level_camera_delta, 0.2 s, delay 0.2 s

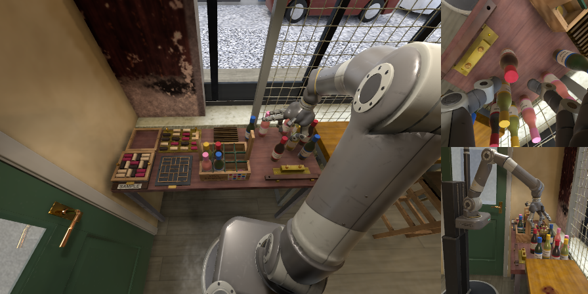R 318 578 515, -7 99 8, -67 -11 74, 42, tips 0 -34 175, 30 123 159, 0 32 178, -30 125 157. Base. Camera 1664, 0 80 60, 100 0 0

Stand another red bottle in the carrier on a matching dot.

R501529498500500500490t500505500i500502498m500494500r500500500 B500500500
